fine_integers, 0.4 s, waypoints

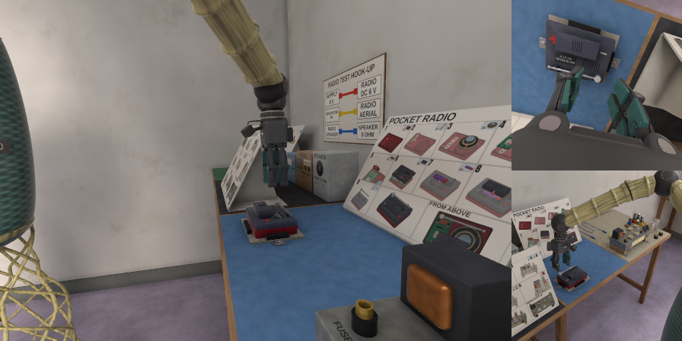R 732 227 117, 1 -2 -100, -25 97 -2, 54. Camera 755 -439 239, -11 98 -15, 99 10 -5
73220,22727,11671,-3892,31125,-323,5373

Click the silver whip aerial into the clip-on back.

71289,22127,16856,-3880,31153,-362,10833
